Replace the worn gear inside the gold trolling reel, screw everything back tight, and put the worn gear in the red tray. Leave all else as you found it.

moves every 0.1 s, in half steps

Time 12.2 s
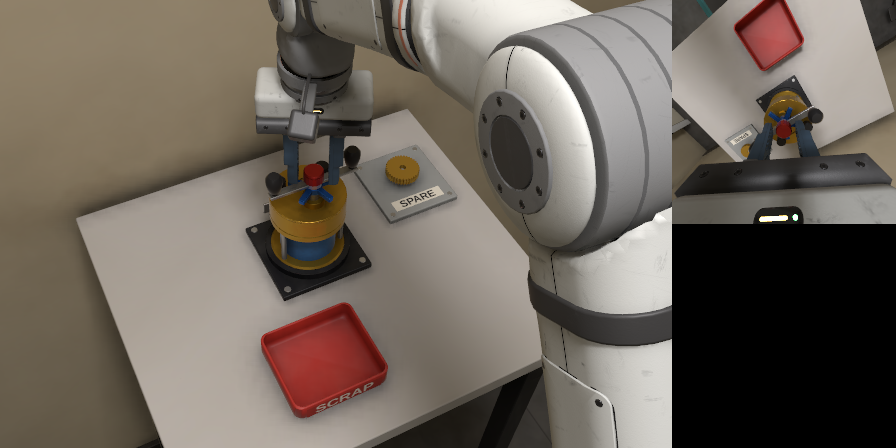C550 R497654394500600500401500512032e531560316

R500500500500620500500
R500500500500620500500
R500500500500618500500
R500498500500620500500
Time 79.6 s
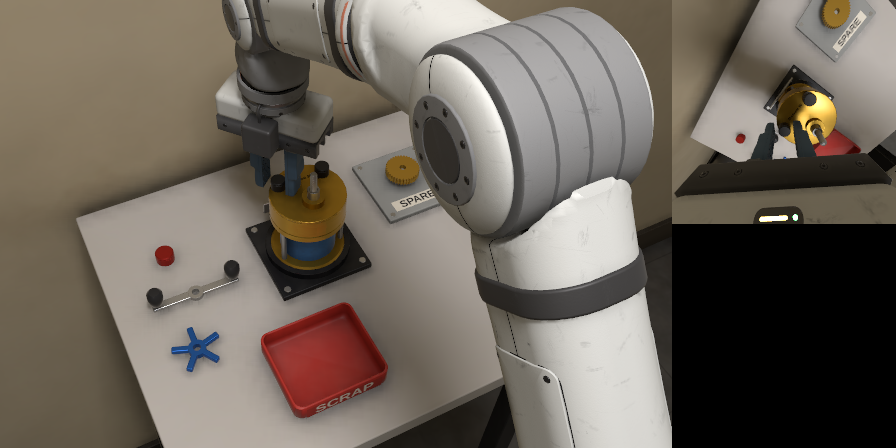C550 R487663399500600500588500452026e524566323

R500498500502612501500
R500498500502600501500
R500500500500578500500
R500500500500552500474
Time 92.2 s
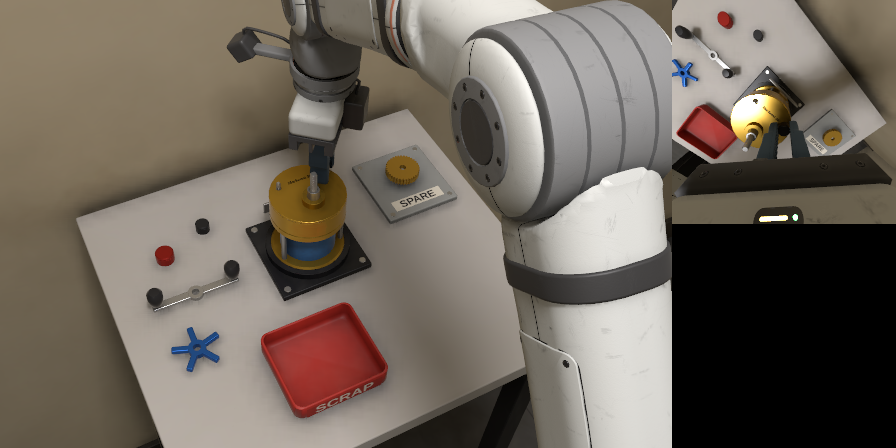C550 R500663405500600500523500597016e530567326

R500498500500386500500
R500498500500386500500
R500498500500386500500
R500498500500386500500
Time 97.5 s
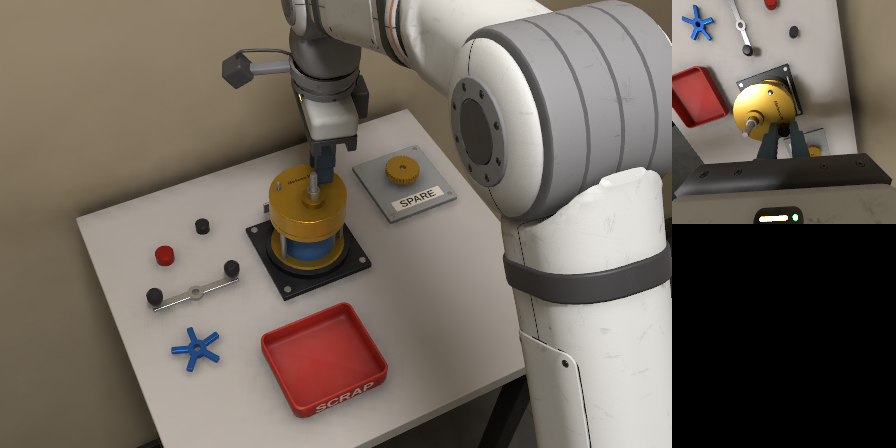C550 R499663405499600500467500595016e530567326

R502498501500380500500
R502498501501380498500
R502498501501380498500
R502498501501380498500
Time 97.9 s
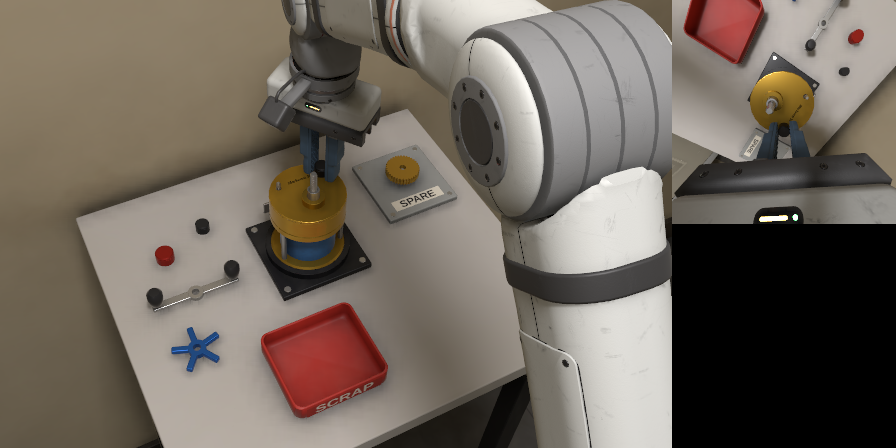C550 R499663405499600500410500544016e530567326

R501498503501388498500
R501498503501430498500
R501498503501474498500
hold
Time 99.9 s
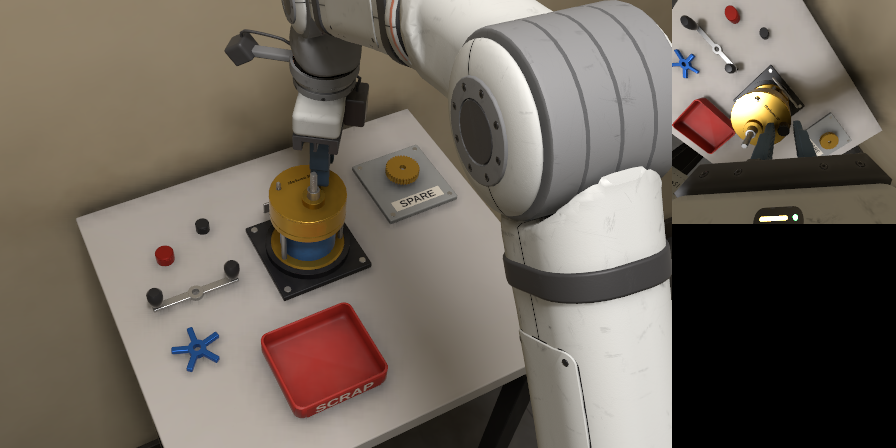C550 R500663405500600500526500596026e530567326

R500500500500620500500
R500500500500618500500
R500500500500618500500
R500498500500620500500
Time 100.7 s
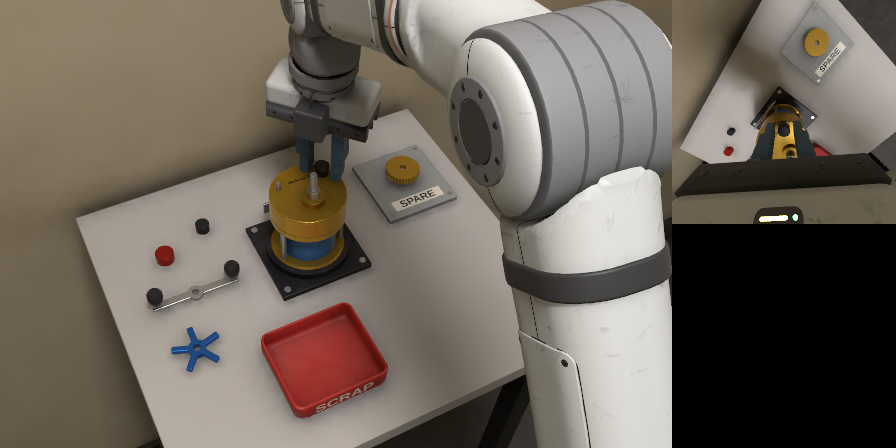C550 R500663405500600500589500454026e529567326

R500500500500620500500
R500500500500616500500
R500500500502594501500
R500498500502568501474
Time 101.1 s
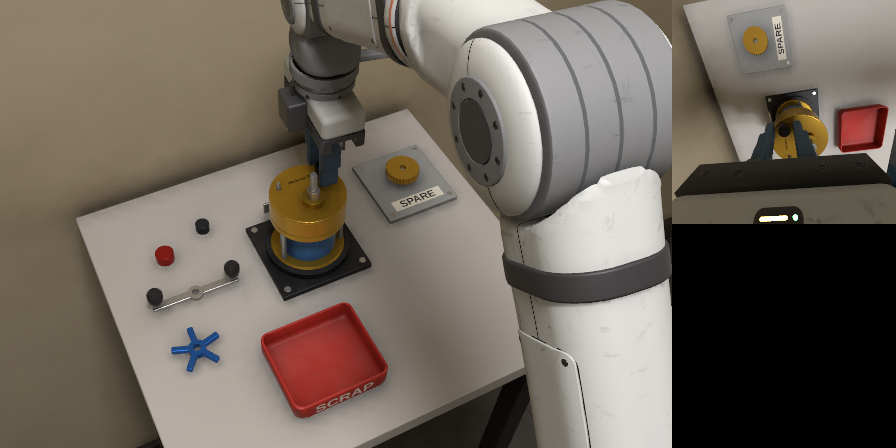C550 R500663405500600500533500406026e530567326

R500498500500538500500
hold
hold
R500500500500492500500
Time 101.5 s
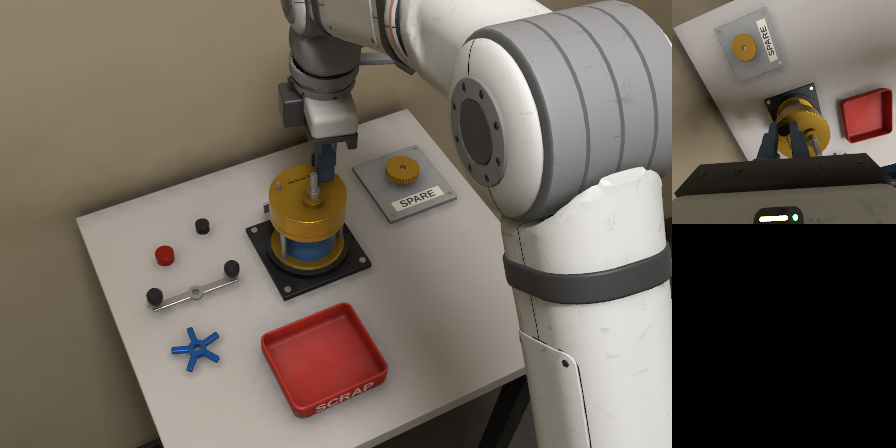C550 R500663405500600500522500402016e530567326

R500500500500452500500
R500500500500410500500
R500500500500390500500
R500500500500386500500
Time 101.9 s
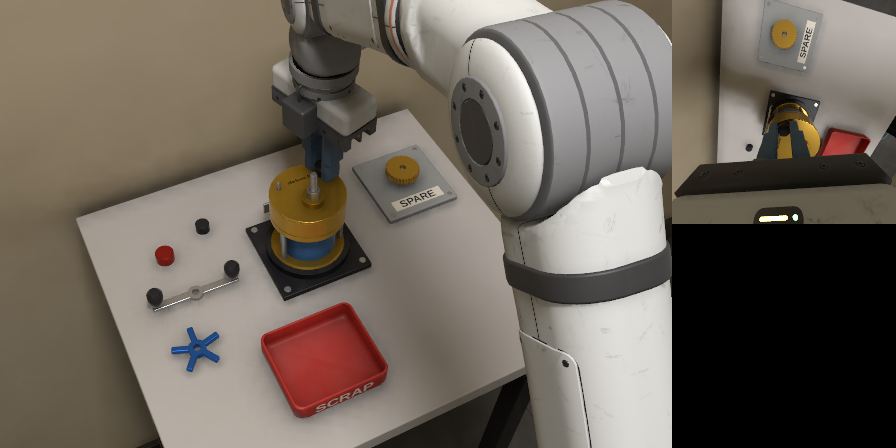C550 R500663405500600500577500436016e530567326

R500500500500386500500
R500500500500386500500
R500500500500386500500
R500500500500386500500
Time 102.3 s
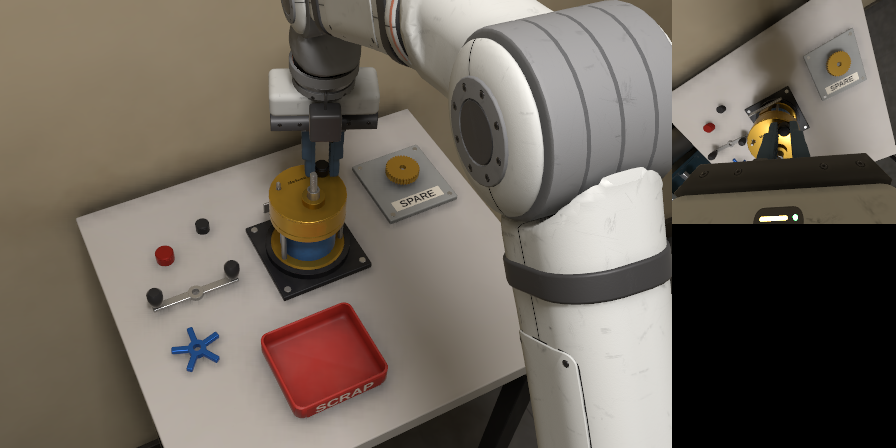C550 R500662405500600500599500516016e530567326

R500500500500386500500
R500500500500386500500
R500500500500386500500
R500500500500386500500
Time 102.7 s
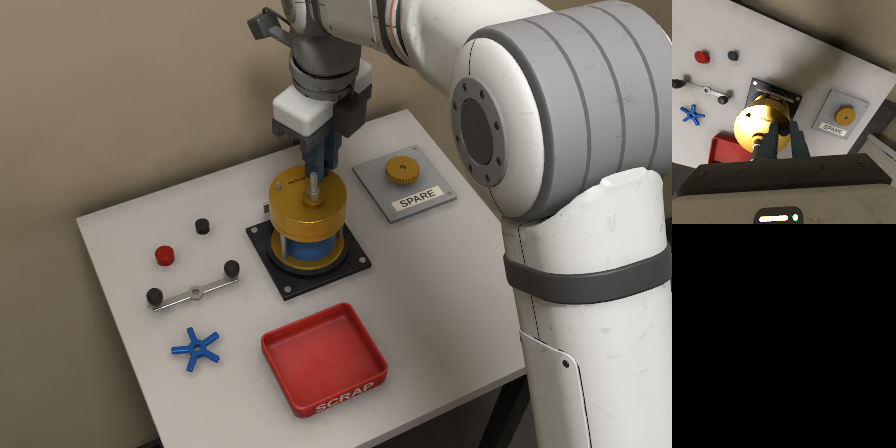C550 R499662405500600500553500585016e530567326

R502500501500384500500
R502500501500384500500
R502500501500386500500
R502500501500386500500
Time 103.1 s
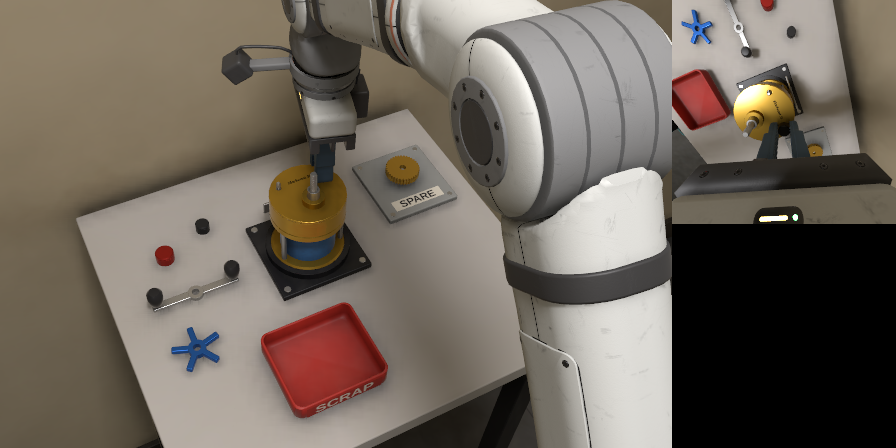C550 R499662405499600500471500596016e530567326

R502500501500386500500
R502500501500386500500
R502500501500386500500
R502500501500386500500
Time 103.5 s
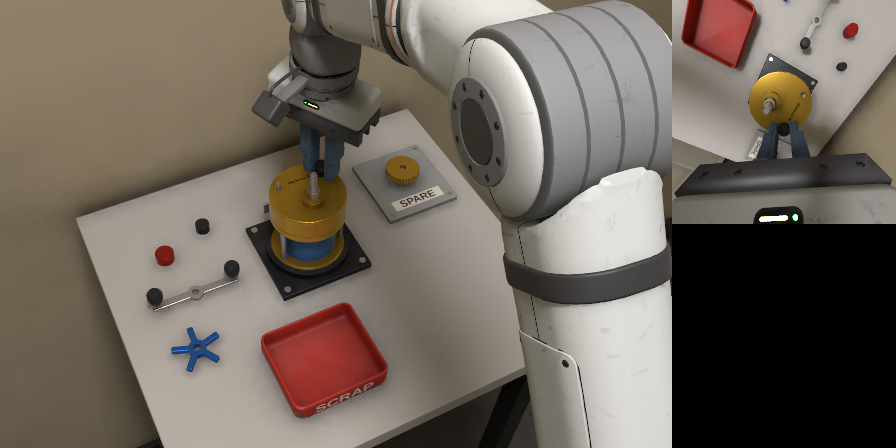C550 R499662405500600500409500542016e530567326

R502500501500386500500
R502500501500394500500
R501500503500432500500
R501500503500474500500
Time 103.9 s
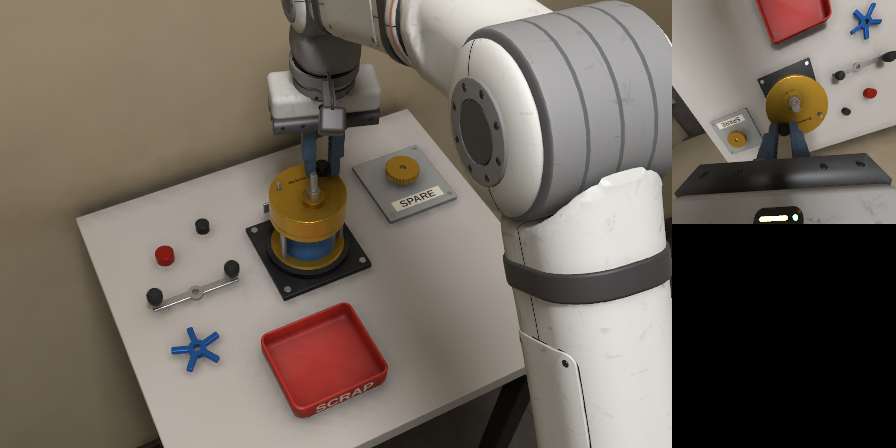C550 R500662405500600500402500481016e530567326

hold
hold
R499500502500502500510
hold
hold
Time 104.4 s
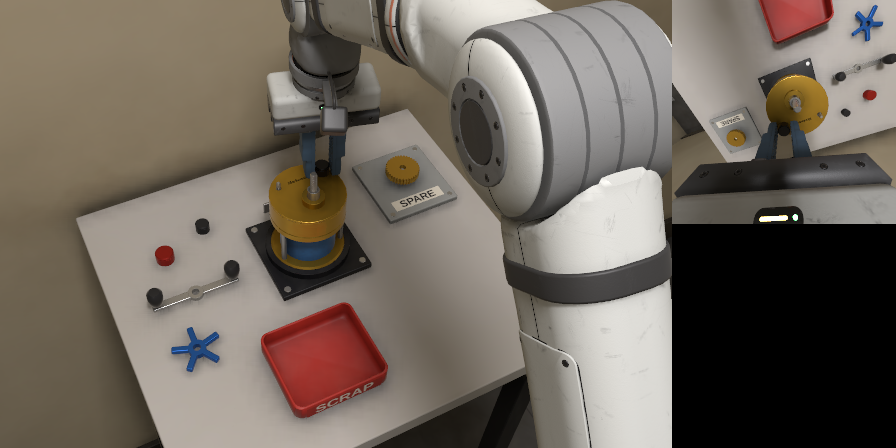C550 R499662405500600500402500481023e530567326

hold
R501498498500508500500
R501498498500546500500
R500500500500586500500
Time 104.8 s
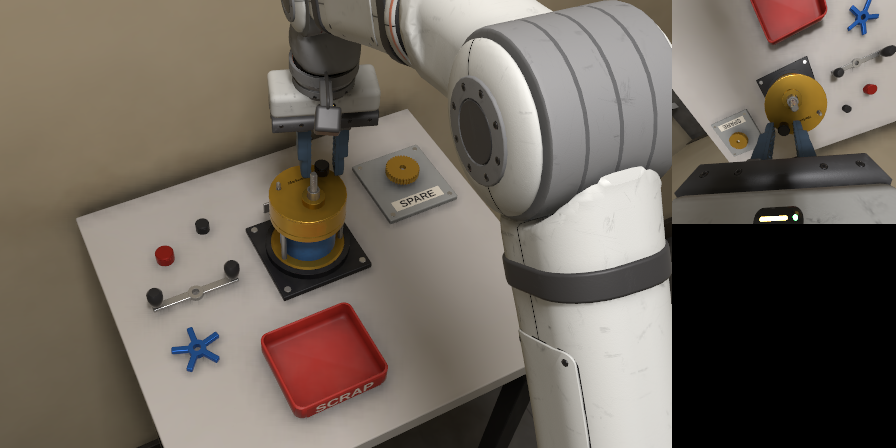C550 R499662405500600499400500495026e530567326

R500500500500606500500
R500500500500610500500
R500500500501610498500
R500500500501610498500
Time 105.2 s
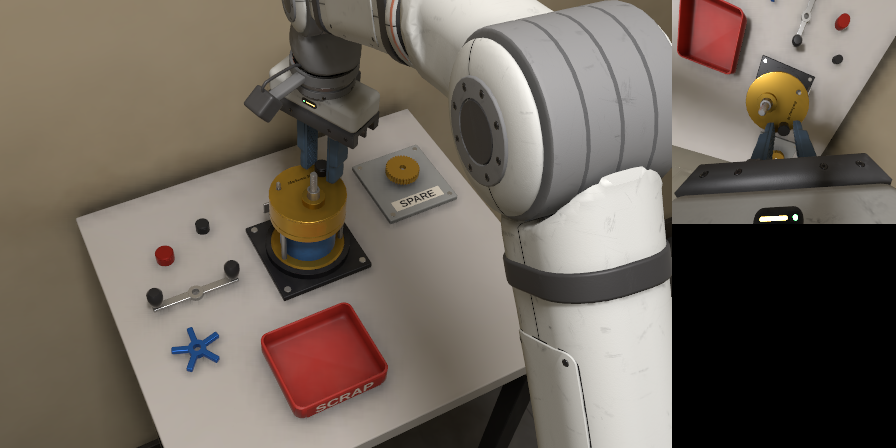C550 R500662405500600500427500568026e530567326

R500500500500612500500
R503500499500612500500
R502500501500610500500
R500500500500610500500
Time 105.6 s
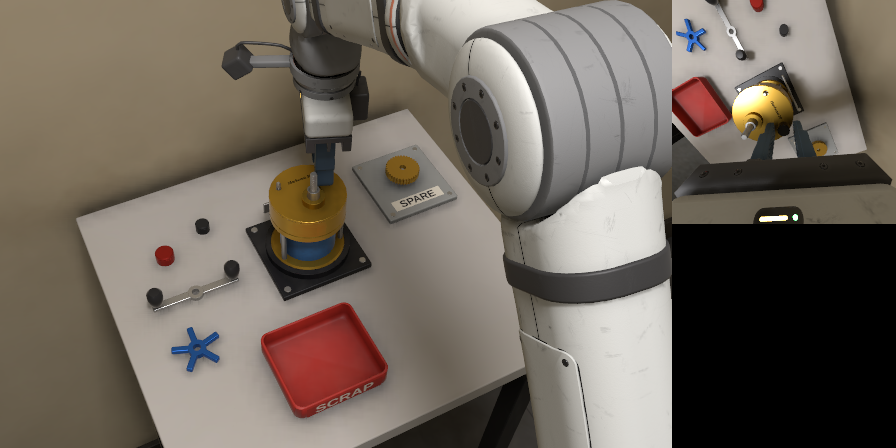C550 R500663405500600500501500600026e530567326

R500500500500610500500
R500500500500610500500
R500498500500610500500
R500498500500610500500
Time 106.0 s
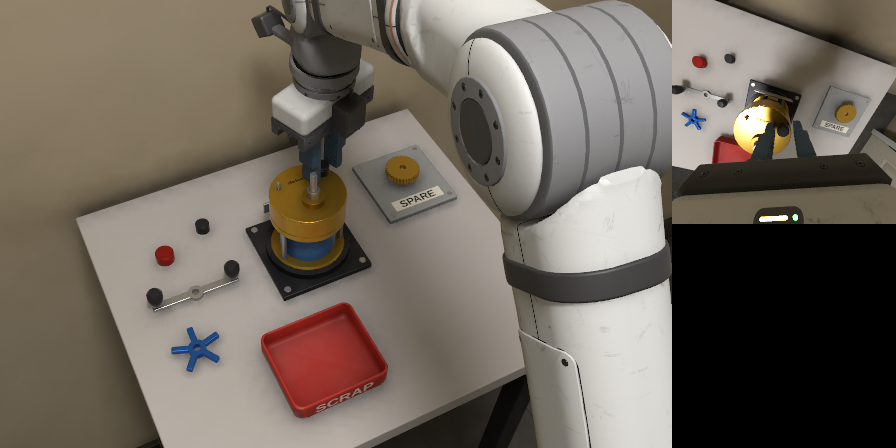C550 R500663405500600500566500575026e530567326

R500500500500610500500
R500500500500610500500
R501500498500612500500
R501500498500612500500
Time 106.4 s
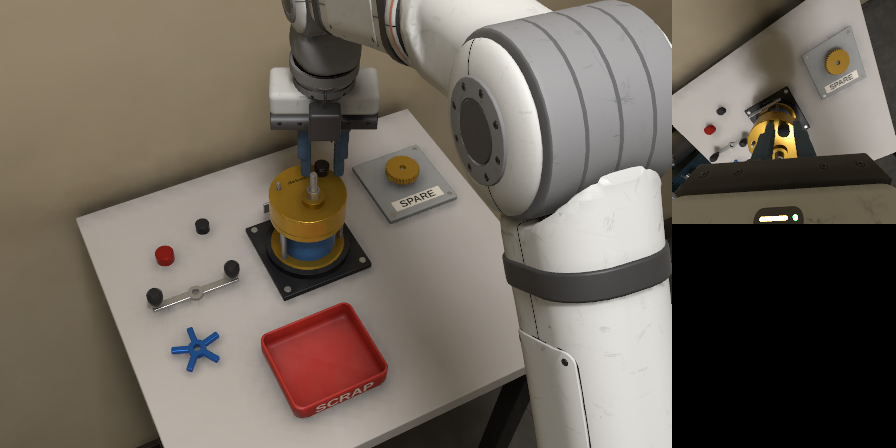C550 R500663405500600500600500492026e530567326

R500500500500610500500
R500500500500610500500
R498500499500610500500
R498500499500606500500
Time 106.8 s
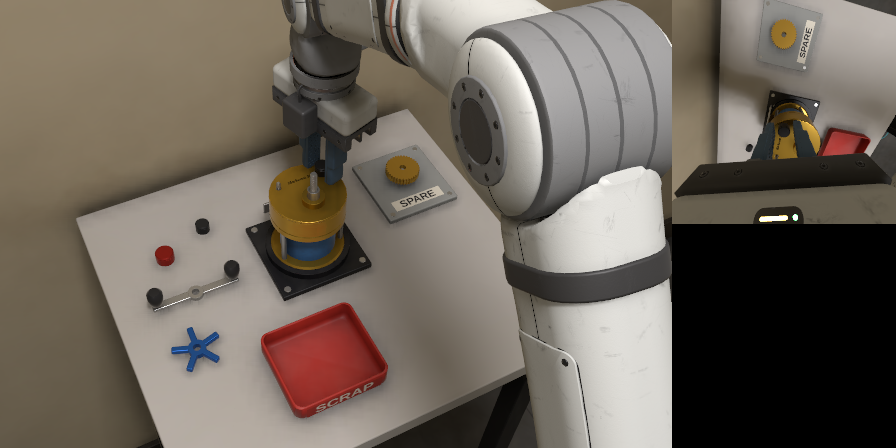C550 R500663405500600500570500428026e530567326

R500500500501590498500
R502500501501568498474
R500498500500536500500
R500498500500512500500
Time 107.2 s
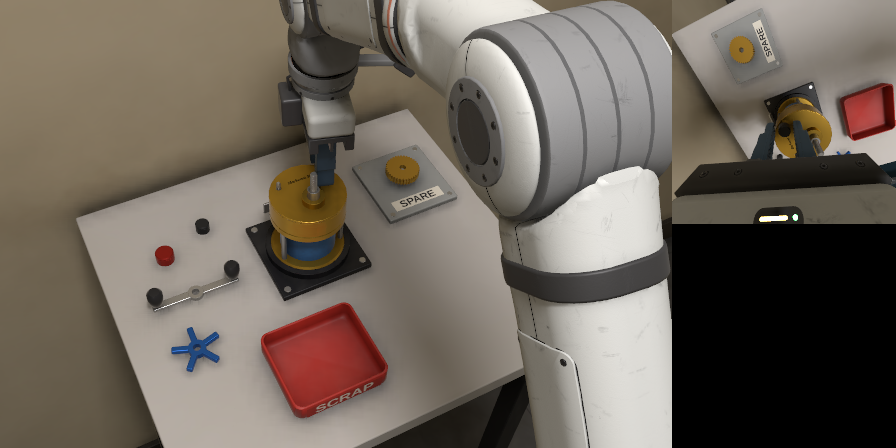C550 R500663405500600500516500401023e529567326

hold
hold
hold
R500500500502492501500
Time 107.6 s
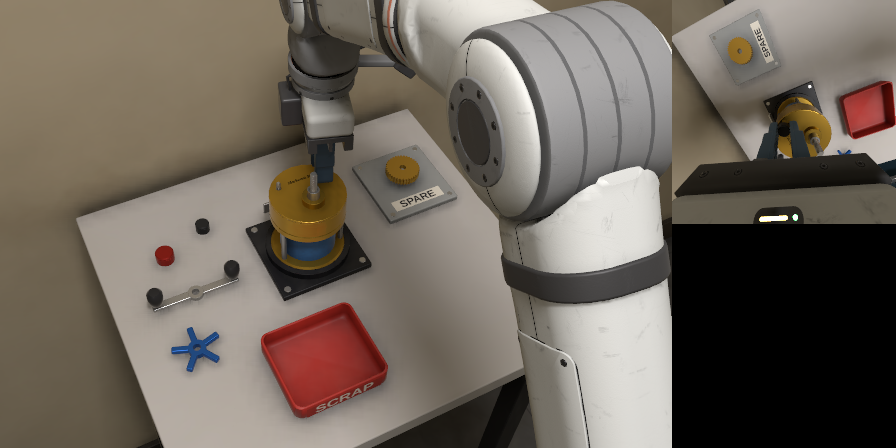C550 R500663405501600499515499401016e529567326

R500500500502452501500
R500500500500408500500
R500500500500388500500
R500500500499384502500
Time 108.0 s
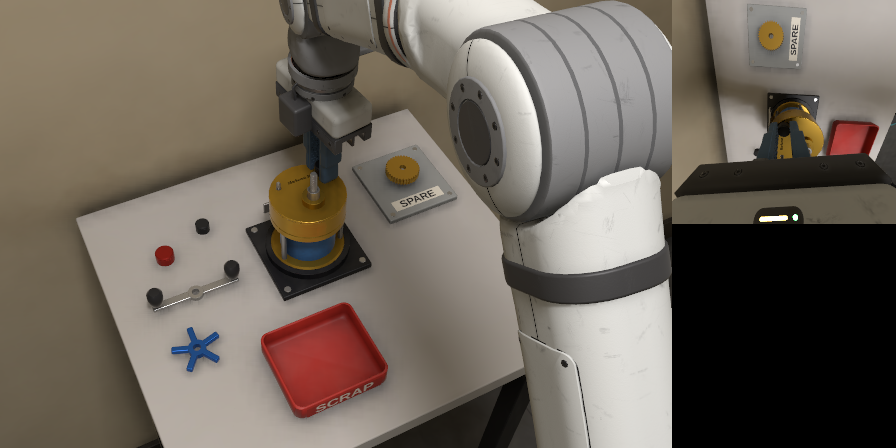C550 R500663405501600500557500418016e529567326

R500500500499384502500
R500500500500384500500
R500500500500384500500
R500500500500384500500
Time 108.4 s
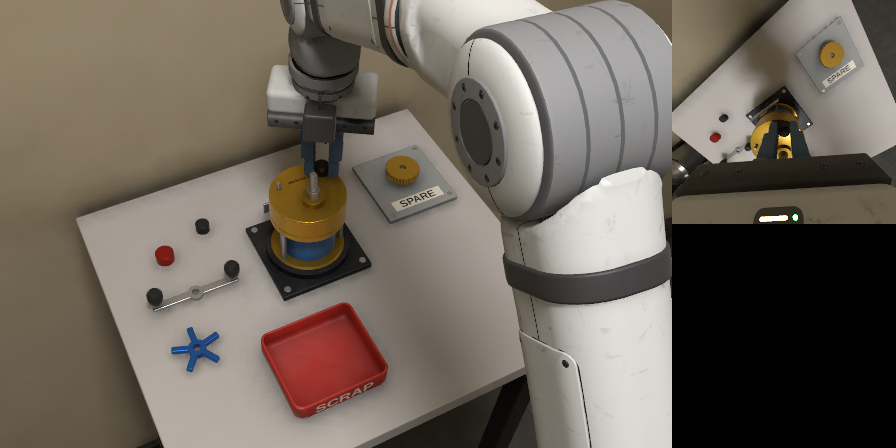C550 R500663405500600500600500501016e530567326

R500500500500384500500
R500498500500384500500
R500498500500384500500
R500498500498384499500
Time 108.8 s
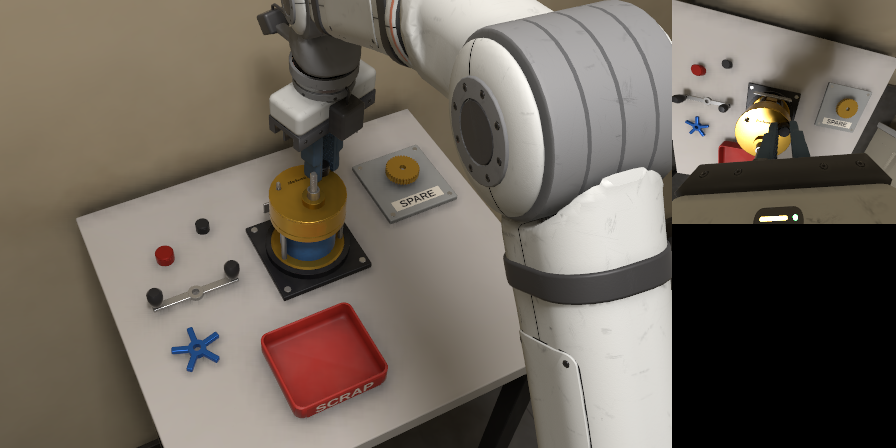C550 R499663405500600500564500576016e530566326

R500498500498384499500
R500498500500384500500
R500498500500384500500
R502498501500384500500
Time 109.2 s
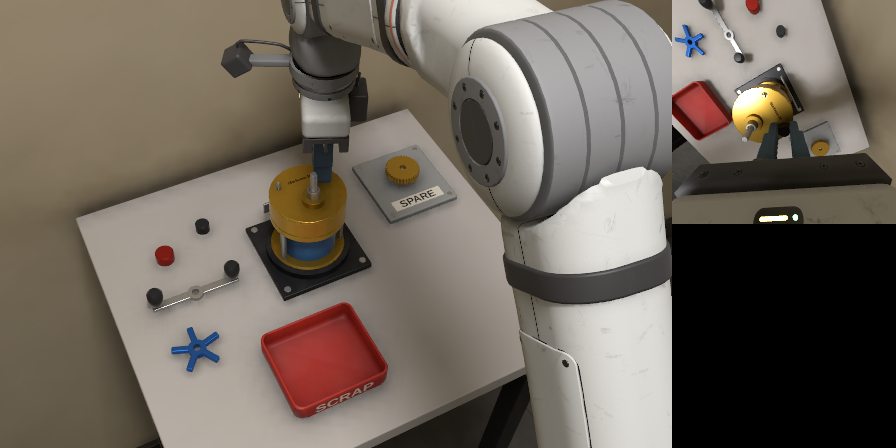C550 R499663405500600500495500600016e530567326

R502498501500384500500
R502496501500384500500
R502494501500384500500
R502492501500384500500
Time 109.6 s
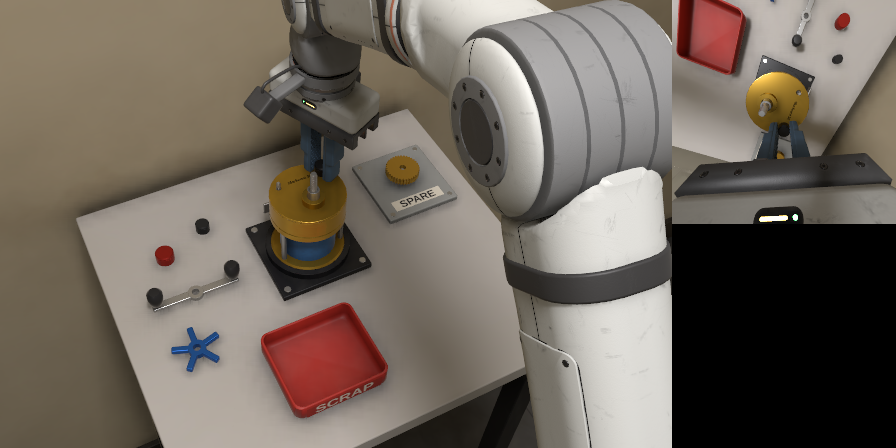C550 R500663405499600500415500552016e530566326

R502490501500384500500
R502490501500392500500
R500496500501432498500
R500498500501474498500
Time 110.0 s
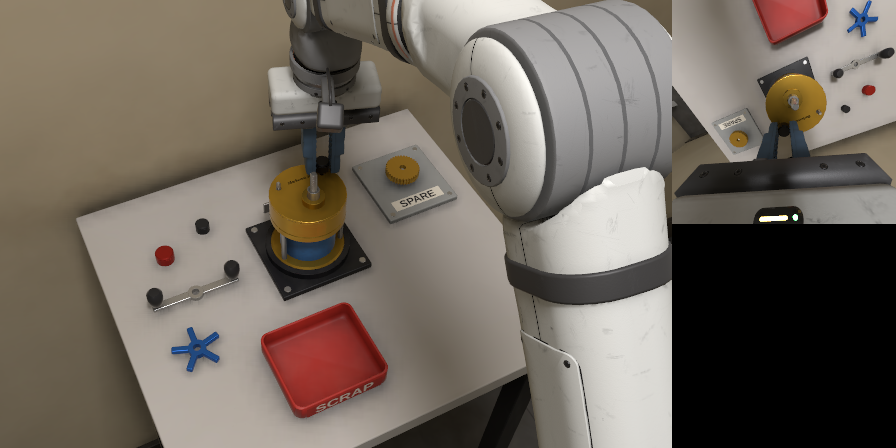C550 R500661405500600500401500483016e530566326

hold
hold
R500490500
R502478501500508500500
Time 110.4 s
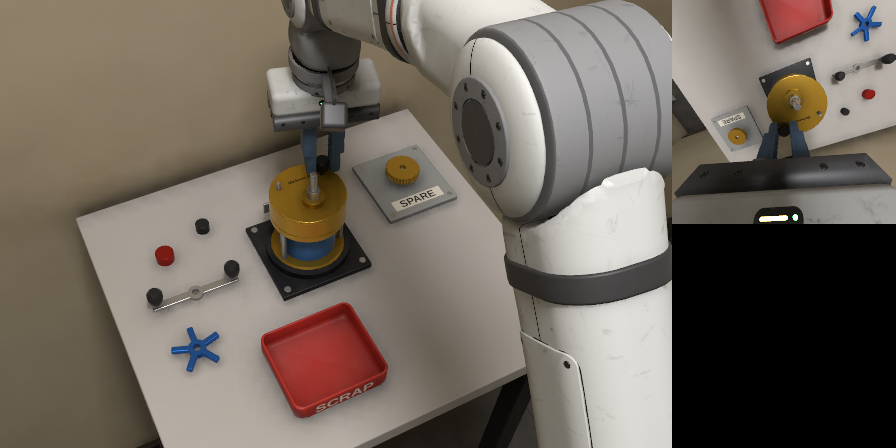C550 R500660405500600500402500481016e530566325

R509470500500548500500
R518470500500590500500
R538484500500610500500
R555504499500614500500
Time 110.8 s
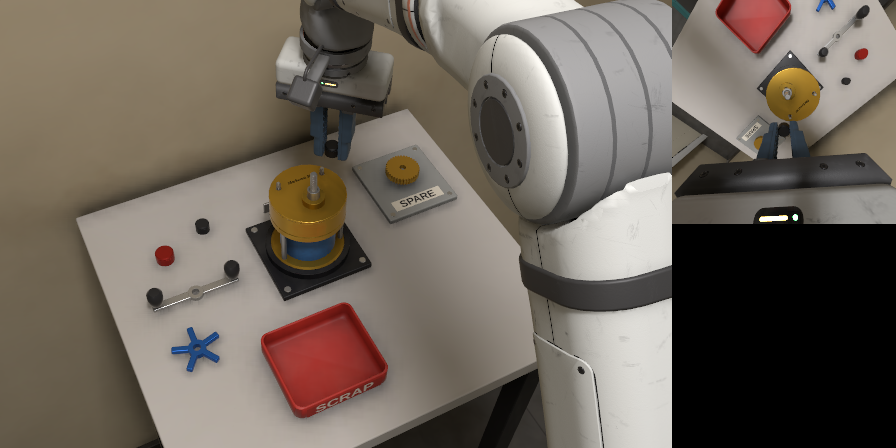C550 R502655405500600500403500525016e532564323

R571524500500614500500
R575536500500612500500
R574546502500614500500
R574552502500614500500
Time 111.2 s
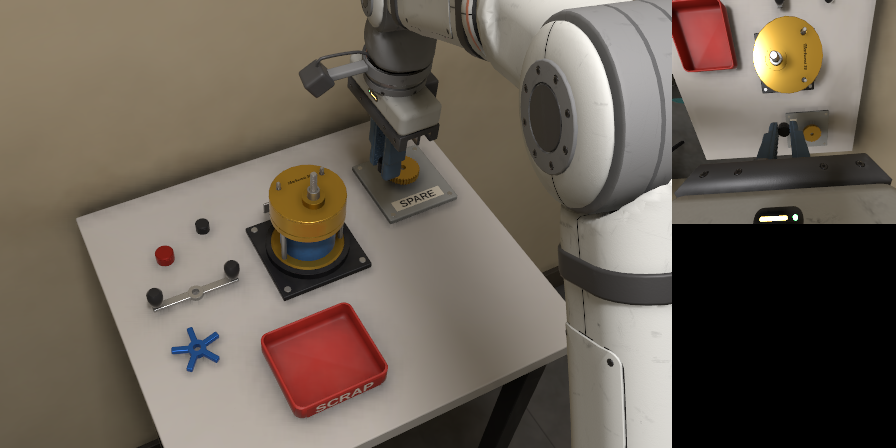C550 R517661405499600500455500589016e538563324

R571556500501614498500
R569558499501614498500
R564560499500614500500
R559560501500614500500
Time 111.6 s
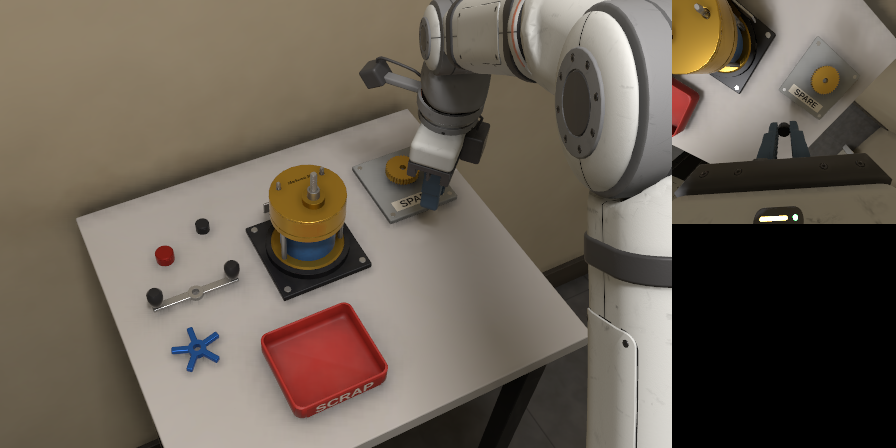C550 R534675405500600500547500588016e544566328

R546556501500614500500
R531550499500606500500
R516540499501566498500
R504530500501524498500
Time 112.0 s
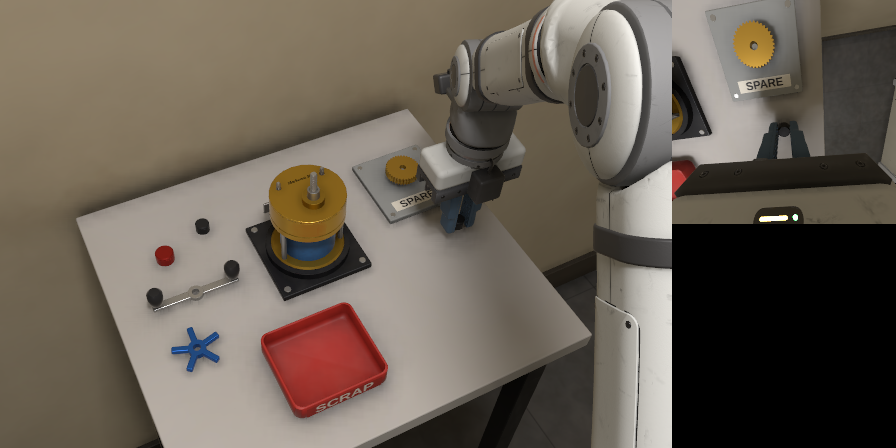C550 R541686405500600500593500537016e547569333

R498522499
R498516499
R500510500
hold
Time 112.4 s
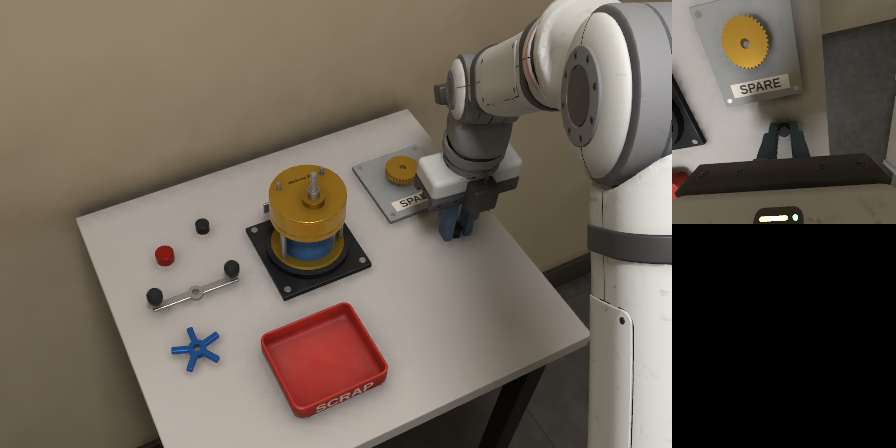C550 R541689405500600500594500535016e547571334

hold
R500504500500500500510
R500502500
hold
R500500500
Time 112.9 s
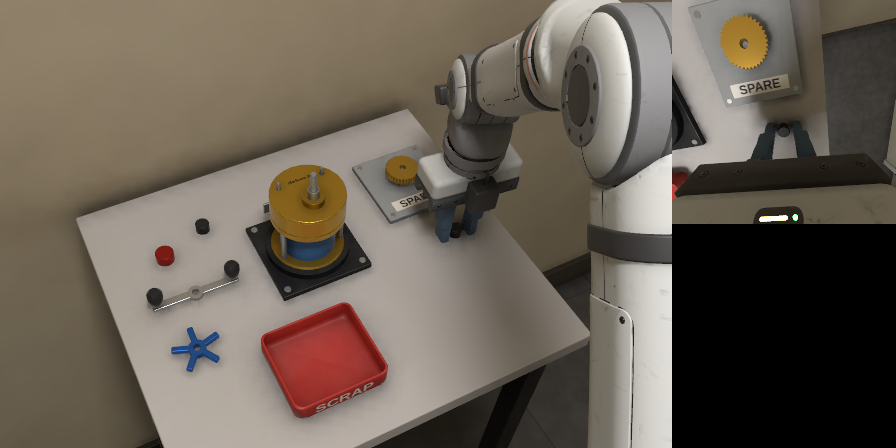C550 R541689405500600500594500535026e547571334

hold
R500496500
R500482500
R500462500500500500540
R496444498500498500540
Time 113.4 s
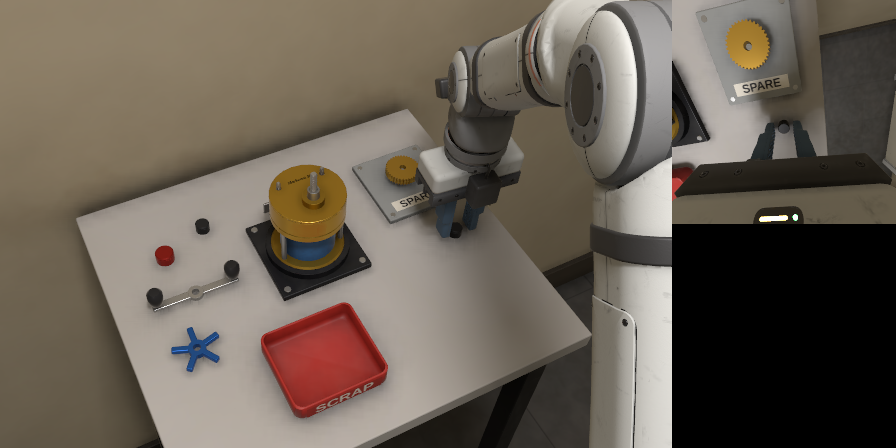C550 R541685405500600500594500535027e547569333

R492430498500496500540
R481416498500496500540
R467406496500496500540
R451406491500496500540
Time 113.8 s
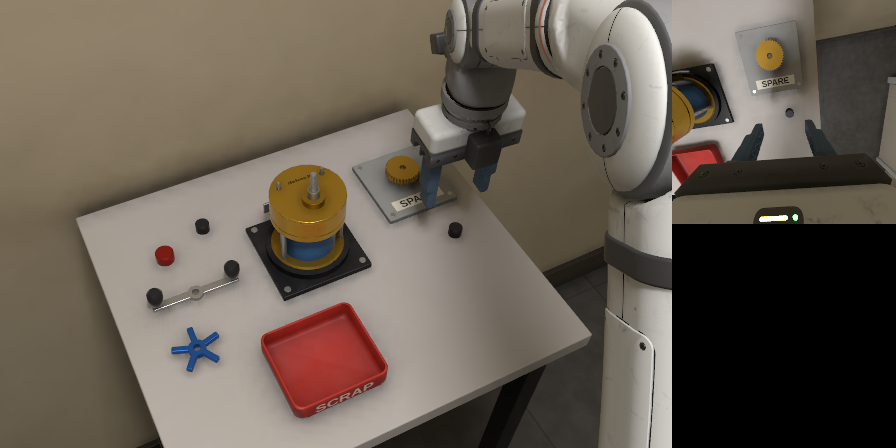C550 R538671404500600501593500537059e546563325

R439412489500496500540
R429424487500496500534
R420434487500496500500
R410444485499496502500
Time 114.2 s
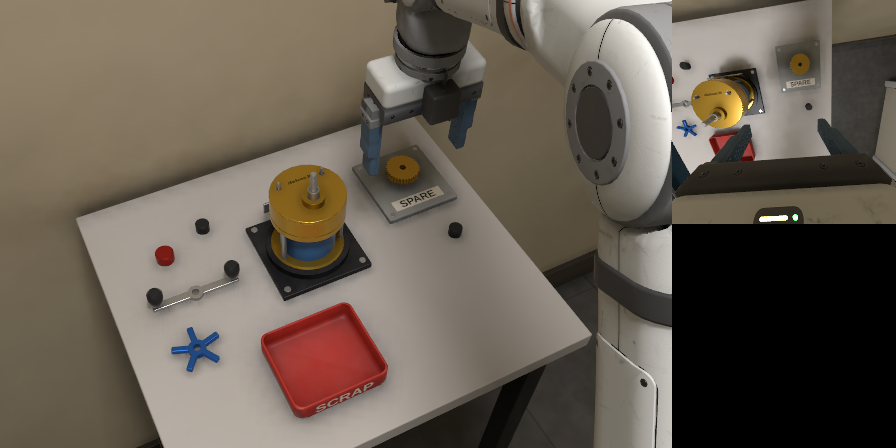C550 R522651402501600501591499540099e541559317

R404456484499496502500
R402476483500496500500
R406496485500496500500
R430520489499496502500
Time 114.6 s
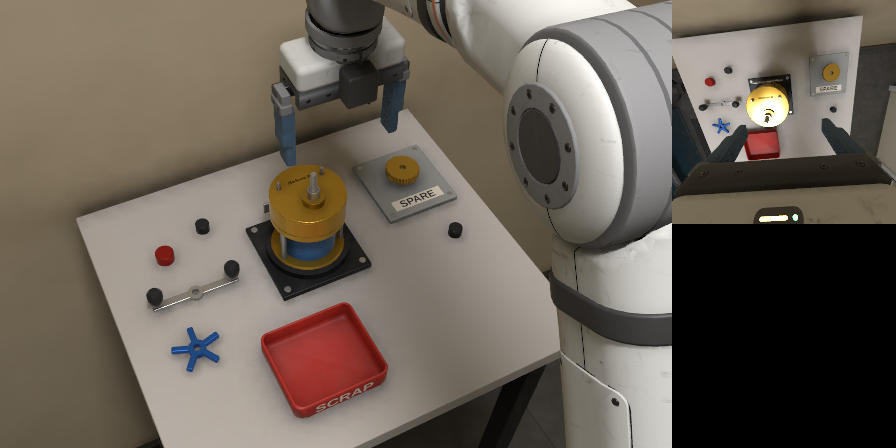C550 R502645398501600501590499543106e533559316

R457540493499496502500
R482560496
R494568499
R500574500500500500500
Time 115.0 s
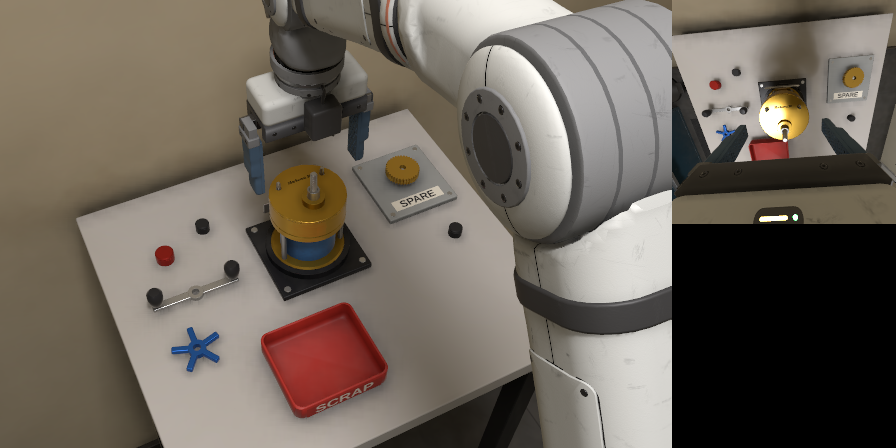C550 R496657397500600500590500545106e529562319

R502570501
R501550498
R500526500
R500510500
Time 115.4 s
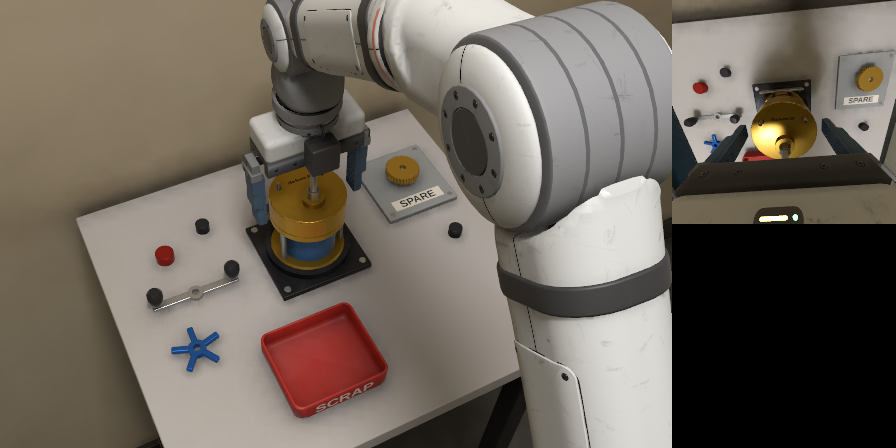C550 R496668397500600500590500545106e528565323

hold
hold
R501500498500500500460
R501500498500500500460
